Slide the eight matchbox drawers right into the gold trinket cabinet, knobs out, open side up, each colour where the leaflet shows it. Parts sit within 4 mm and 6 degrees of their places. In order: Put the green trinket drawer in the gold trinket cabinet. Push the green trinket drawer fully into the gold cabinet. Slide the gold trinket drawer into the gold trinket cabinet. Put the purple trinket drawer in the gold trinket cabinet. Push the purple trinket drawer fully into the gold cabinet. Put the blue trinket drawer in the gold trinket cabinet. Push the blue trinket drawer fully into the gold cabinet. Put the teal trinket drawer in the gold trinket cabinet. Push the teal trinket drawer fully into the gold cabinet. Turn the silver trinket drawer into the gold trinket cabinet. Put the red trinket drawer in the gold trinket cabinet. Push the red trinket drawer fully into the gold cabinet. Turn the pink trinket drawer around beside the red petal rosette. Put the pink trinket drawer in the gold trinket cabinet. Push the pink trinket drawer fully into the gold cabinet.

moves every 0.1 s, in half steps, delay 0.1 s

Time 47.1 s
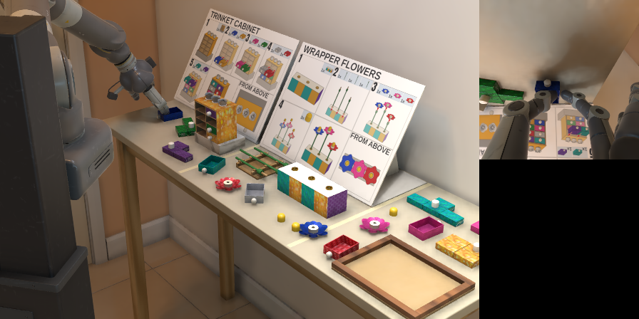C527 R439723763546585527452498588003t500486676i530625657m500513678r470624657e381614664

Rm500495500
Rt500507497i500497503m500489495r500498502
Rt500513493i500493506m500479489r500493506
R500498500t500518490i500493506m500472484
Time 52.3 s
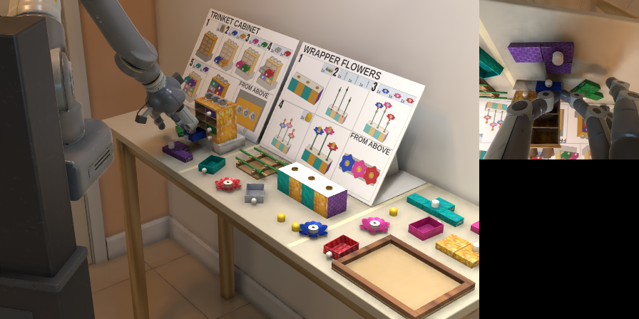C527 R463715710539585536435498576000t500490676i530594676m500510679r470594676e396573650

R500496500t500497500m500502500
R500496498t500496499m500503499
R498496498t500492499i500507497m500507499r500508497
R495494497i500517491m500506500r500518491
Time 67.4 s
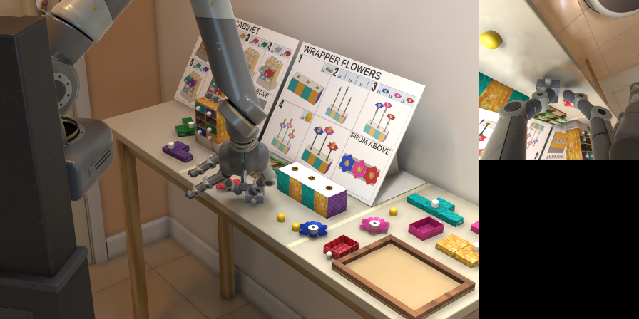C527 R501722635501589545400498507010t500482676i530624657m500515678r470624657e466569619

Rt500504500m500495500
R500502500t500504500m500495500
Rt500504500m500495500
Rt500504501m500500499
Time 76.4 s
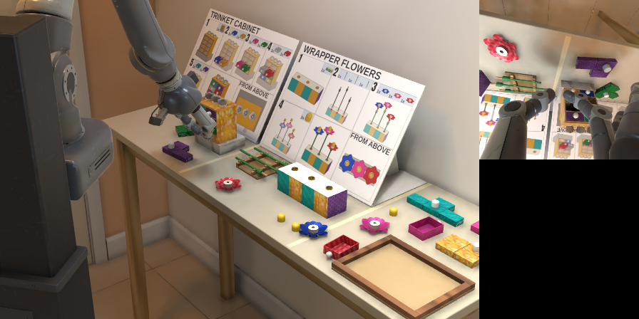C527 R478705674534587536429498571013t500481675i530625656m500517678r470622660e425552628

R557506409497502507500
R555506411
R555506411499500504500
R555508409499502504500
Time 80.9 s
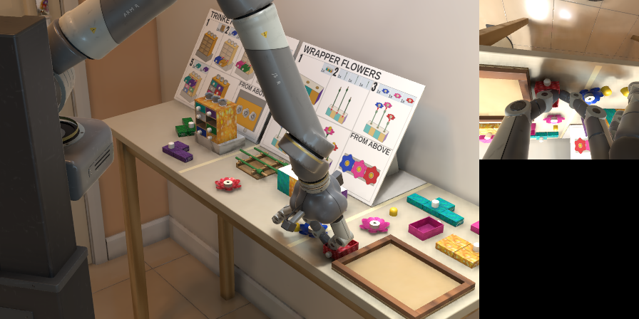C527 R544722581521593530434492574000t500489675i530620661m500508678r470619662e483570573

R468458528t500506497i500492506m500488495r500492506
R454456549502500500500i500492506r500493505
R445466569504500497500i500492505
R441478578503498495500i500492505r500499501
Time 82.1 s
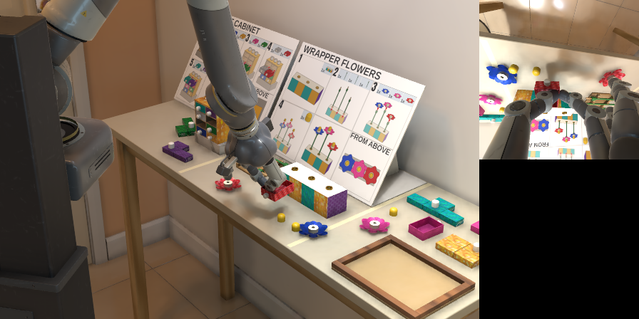C527 R507709628527589536430492571000t500489675i530597675m500508677r470603673e462553593

R440492584503498495500t500514493m500477488r500499500
R440492584503498495500t500516492m500475486r500499500
R438492584501498496500m500474486r500498501
R438492584501498496500t500516492r500496502
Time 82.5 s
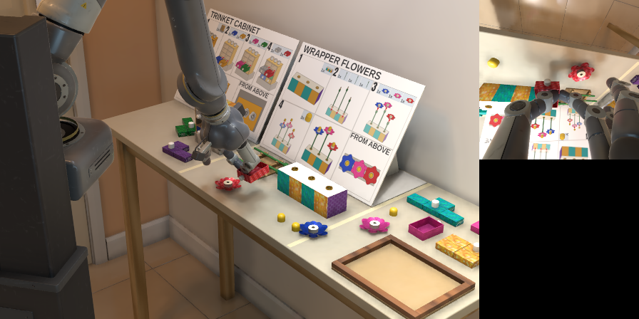C527 R496707644529588538429493570000t500489675i530595676m500507677r470602673e451551609

R438494586504496497500
R440494584504496497500
R440492584502498498500
R438492584500498498500r500498501
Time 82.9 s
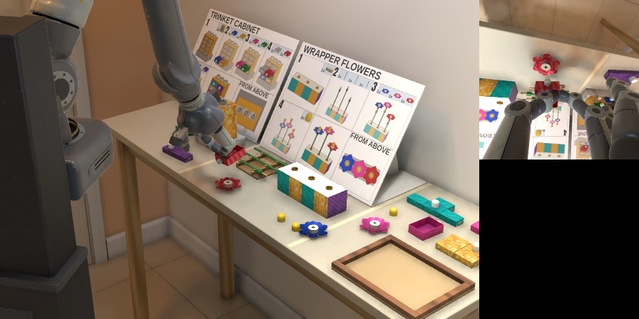C527 R482706663530587540427494568000t500489675i530595676m500507677r470598675e437551620

R438492586500496498500
R442492585498496498500
R446494583500496498500
R451498580t500512495i500499500m500480490r500498500
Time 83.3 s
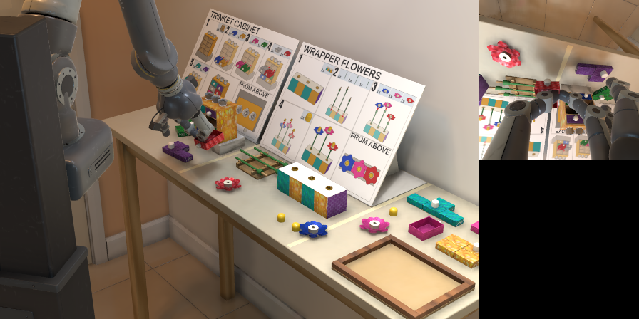C527 R469704681530587540425495566000t500489675i530595676m500507677r470597676e422552629

R468502562503500495500t500509496m500485493
R484504546507500493500t500506497m500489495r500498501
R492504524507500495500t500508496m500486493r500499500
Rt500508497m500487494
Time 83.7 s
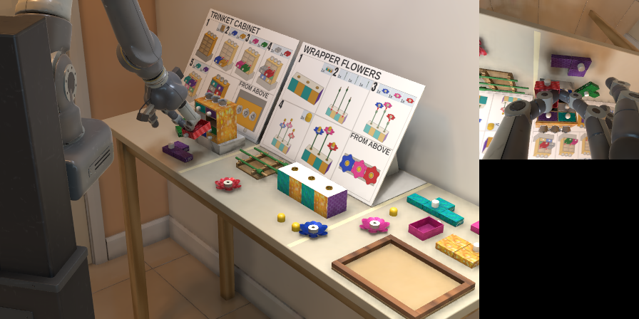C527 R462705694533584543425496566000t500488675i530594676m500508677r470594677e414556635

Rt500507497m500489495
hold
Ri500501500r500501500
hold
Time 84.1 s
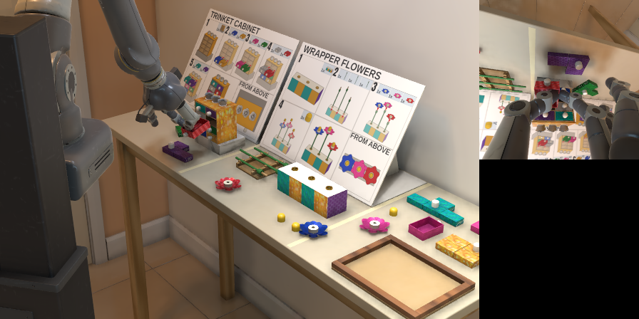C527 R462705694533584544425495566000t500488675i530594676m500508677r470594676e414556635

R502500498
R501500496
hold
hold
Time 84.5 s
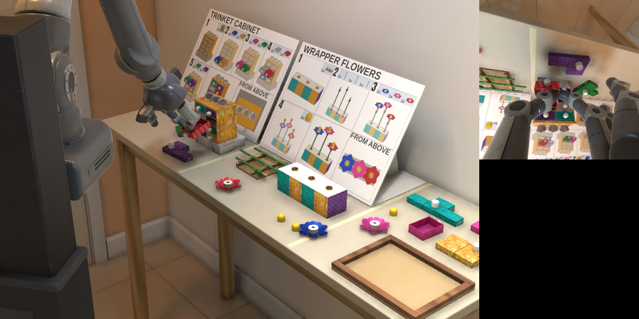C527 R462705694533584544425495566000t500488675i530595676m500508677r470595676e414556635

hold
R507500507
R516500511
R517500513
R512500510
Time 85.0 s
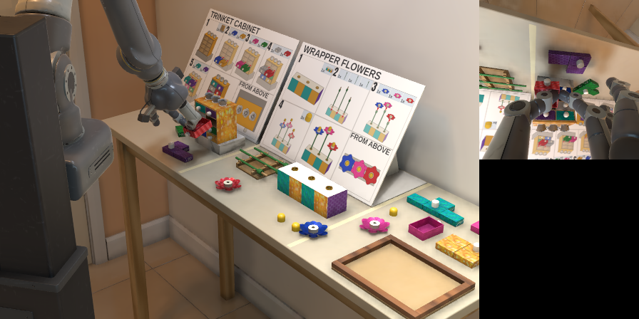C527 R465705696533584543425495566000t500488675i530595676m500508677r470595676e416557635

R509500506
R507502503
R506502499500500502500
R506502499497502505500
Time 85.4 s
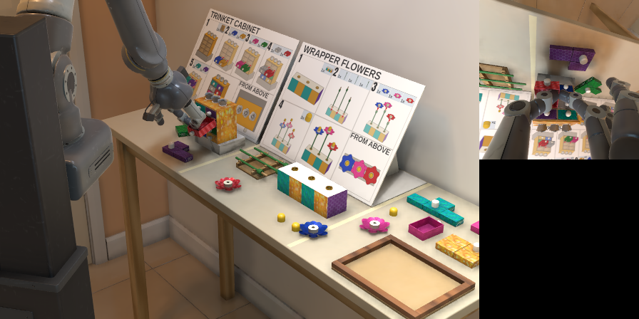C527 R466705696533584543425495566000t500488675i530595676m500508677r470595676e418557636

R507496507490508510500
R509492517485514517500
R514488520483518519500t500509496m500486493
R514488520485518517500t500511495m500483492
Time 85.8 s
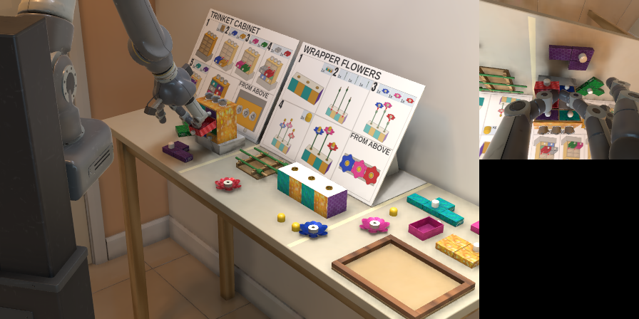C527 R468704698528590534431494572000t500488675i530595676m500508677r470595676e420557635

R511492514492510510500t500513494m500480490
R508498509497504505500t500511495m500482491
R507500505t500507497i500499500m500489495r500499500
hold
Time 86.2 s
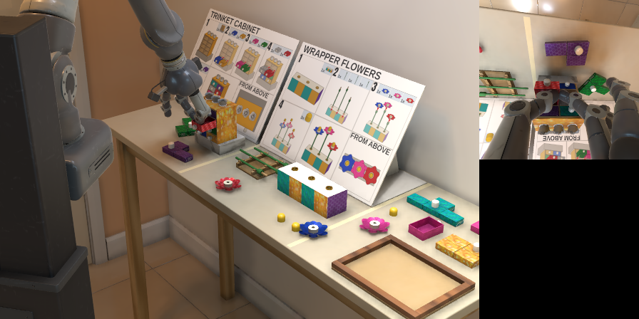C527 R470703701524593527436494577000t500489675i530594676m500508677r470594676e421558636

R502500502
Ri500501500r500501500
hold
hold
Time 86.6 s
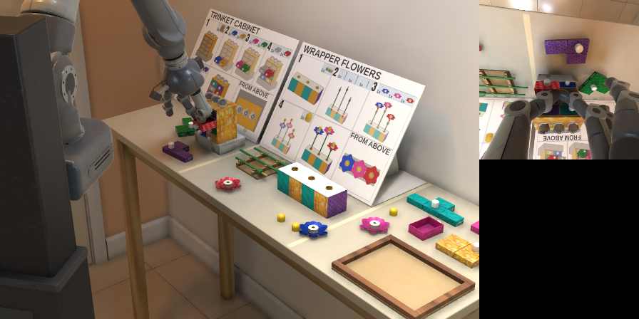C527 R470703701524593527436494577000t500489675i530595676m500508677r470595676e422558636

R500498500t500503499m500494498
Rt500501500i500499500m500499500r500499500
R500498500t500499500m500501500
R500496500t500497500m500503500
Rt500496499m500503499
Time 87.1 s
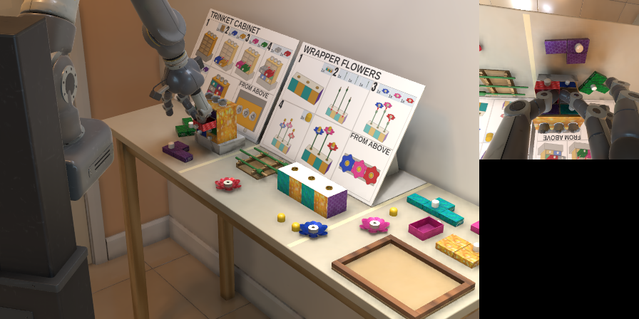C527 R470703701524593527436494577000t500487675i530594676m500510678r470593676e422558635

R498496498t500494500i500509496m500507500r500509496
R495492495i500517491r500517491
R493488493i500517491r500517491
R490480490502498498500i500516490r500516490
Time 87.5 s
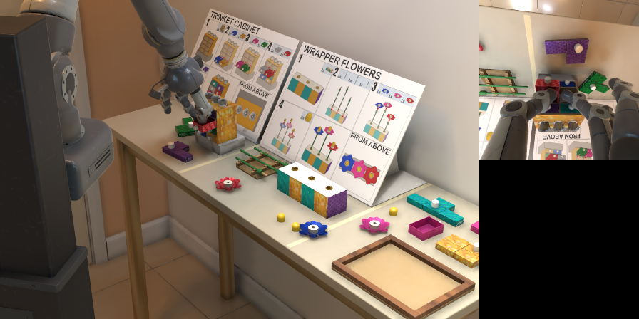C527 R470701701524593527436494577011t500482675i530605671m500516678r470605671e421556634

R486478488501498496500i500514490r500514490
R479486483503496491500i500511491r500511491
R472498481504494489500i500507494r500507494
R471510477506494487500r500504496
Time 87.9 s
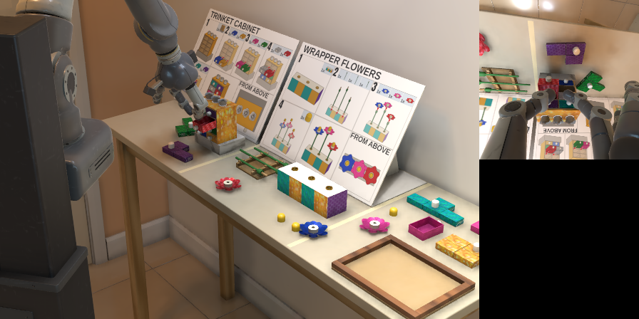C527 R466698698527592530434495575013t500481675i530622659m500517678r470621660e414553631

R473518476508494486500i500502498
R478526481506494487500
R485530486506496487500
R495526495504496489500
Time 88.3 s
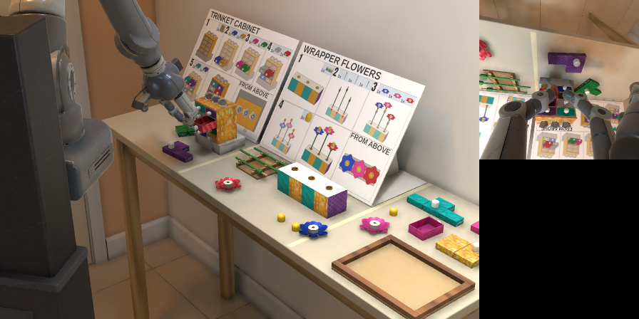C527 R460703693535586536430498571013t500481675i530624657m500517678r470624657e404556635

R505516503503498493500
R516508511
R526502518
R529500523
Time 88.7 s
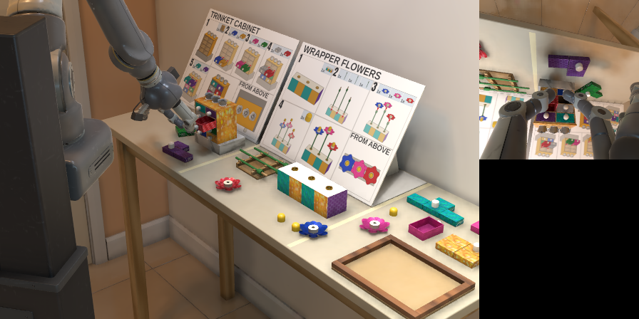C527 R464705695537585538429500571013t500481675i530624657m500517678r470624657e404559639

R528498521
R524498518
R521498515
R514500512
